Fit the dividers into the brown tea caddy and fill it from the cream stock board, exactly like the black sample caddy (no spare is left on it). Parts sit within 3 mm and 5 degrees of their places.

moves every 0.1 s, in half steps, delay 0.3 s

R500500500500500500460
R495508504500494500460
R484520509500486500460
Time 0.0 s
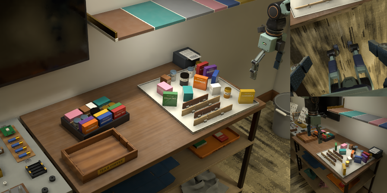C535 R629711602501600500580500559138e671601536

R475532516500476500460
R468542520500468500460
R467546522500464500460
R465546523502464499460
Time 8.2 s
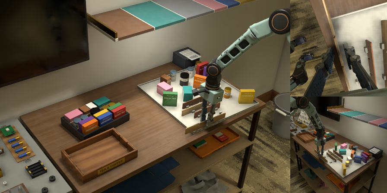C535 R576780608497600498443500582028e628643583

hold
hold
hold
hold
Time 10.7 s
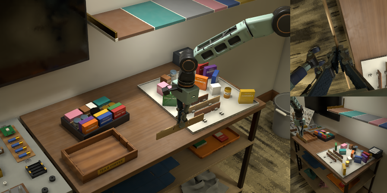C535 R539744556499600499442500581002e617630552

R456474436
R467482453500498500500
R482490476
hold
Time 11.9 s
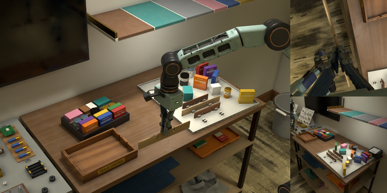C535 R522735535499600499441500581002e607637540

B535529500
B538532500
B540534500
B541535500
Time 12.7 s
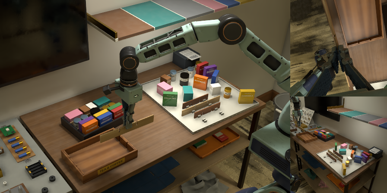C535 R485735544499600499441500581002e571637548

B524521500
B519515500
B512509500
hold
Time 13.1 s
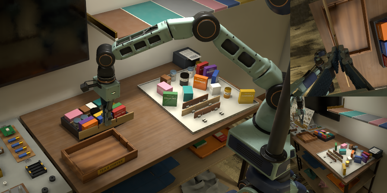C535 R466735548499600499441501581002e551637552

hold
hold
hold
hold
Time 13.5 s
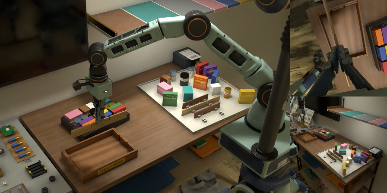C535 R460735549499600499441501581002e544637554

hold
hold
R500508500e500508500
R500522500e500520500
R500536500e500534500
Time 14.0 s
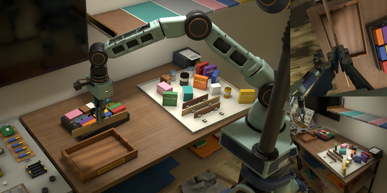C535 R461735549499600499441500581002e545637554

R500544500e500542500
R500552500e498546501
R500546500e498542501
R500540500e500538500
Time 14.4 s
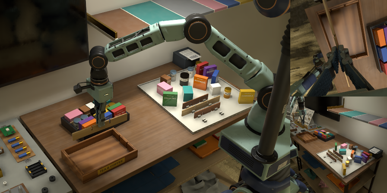C535 R461739549499600499441500581002e544641554

R500538500e500538500
R500538500e500538500
R500536500e502538499
R500540500e500540500
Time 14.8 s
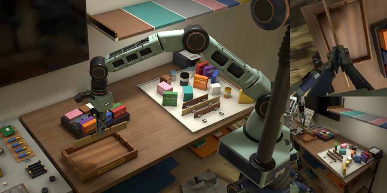C535 R461750549499600499441500581002e544650554

R500538500e500538500
R500536500e500538500
R500530500e502536499
R500522500e504530499
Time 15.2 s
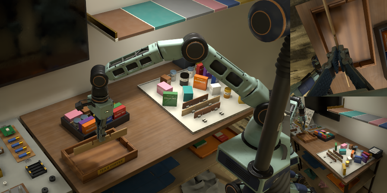C535 R461758549499600499441500581002e544659554

hold
hold
hold
hold
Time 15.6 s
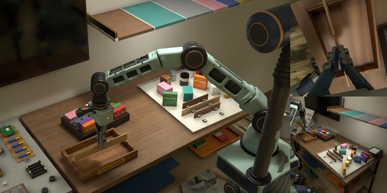C535 R461765549499600499441500581002e544667554

hold
R501514502501498498500
R501528504503496497500
R501522504
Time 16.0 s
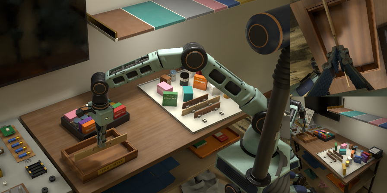C535 R461765549499600499441500581002e545667554

R501506502
hold
hold
R501508502
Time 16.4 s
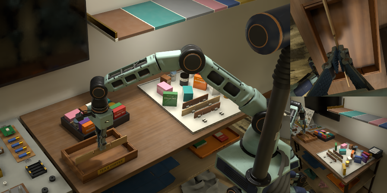C535 R461769549500600500440500580002e543669554

R502514501498500499500
R502516501
R500512500498500501500
R500514500
R500516500
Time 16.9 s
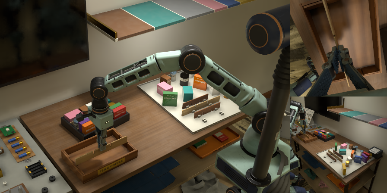C535 R461771550501600499440501580002e543669554

R500518500
R499520498
R500524500
R498526501
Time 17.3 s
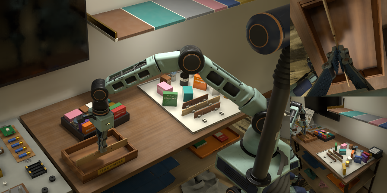C535 R461773550500600498440501580002e542670555

R498524501
R498522501
R500516500
hold
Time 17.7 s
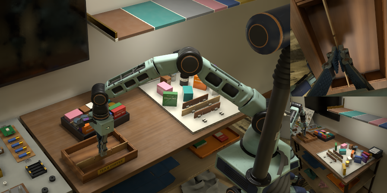C535 R461778550501600498440502580002e541672555

hold
R500508500498500501510
R501500502
R512478511
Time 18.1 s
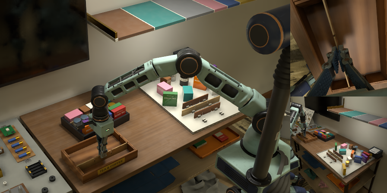C535 R461780550501600499440501580002e540673555

R526456524
R548460542500502500500
R568472559
R580480570
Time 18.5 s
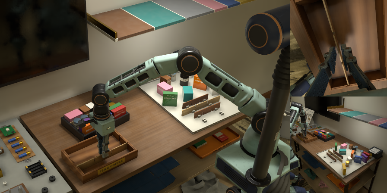C535 R463777551501600499440501580016e542672556

R580486570500502500512
R580492570
R579492568
R580492570501502498500
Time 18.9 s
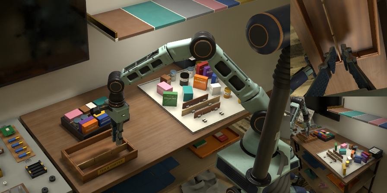C535 R478771564500600499440501580016e553660562

R579490568
R581490569
R582492571499502498500
R579492568
